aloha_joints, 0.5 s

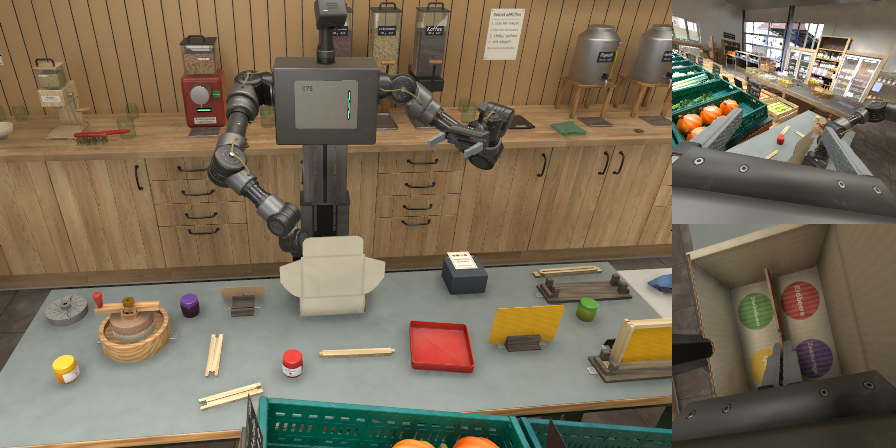R joints 72 11 -114 71 -38 4 -122, 524 -19 904, -3 41 -91, 100 6 0, 2. L joints 15 53 25 126 -59 10 -101, 500 337 1379, 68 -73 -7, -74 -68 -4, 110. Torso joints 937. Base. Camera 1799 -37 1910, -86 4 -51, 4 100 1
[0.263, 0.928, 0.442, 2.196, -1.033, 0.181, -1.768, 1.00, 1.251, 0.184, -1.994, 1.244, -0.664, 0.073, -2.129, 0.02, 0.937, 0.000, 0.000, 0.000]

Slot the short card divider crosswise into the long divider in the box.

[0.263, 0.928, 0.442, 2.196, -1.033, 0.181, -1.768, 1.00, 1.251, 0.183, -1.994, 1.243, -0.665, 0.073, -2.129, 0.18, 0.937, 0.000, 0.000, 0.000]
